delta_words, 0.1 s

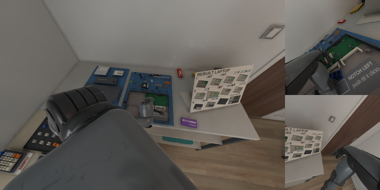R 555 231 109, 0 100 0, 74 0 68, 96, tips 17 -13 122, 29 106 123, 6 107 125, -18 107 121. L 52 639 339, 0 100 4, -14 4 -99, 29, tips 16 -14 109, 27 -76 109, 6 -44 70, -13 -41 62. Base. Head 48 55. Camera 660, 0 82 58, 100 0 0

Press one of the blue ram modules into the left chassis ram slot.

R right 0 L left 1 up 6 open 1t501502501i500499500m500500500r500500500 B500500500 E500500
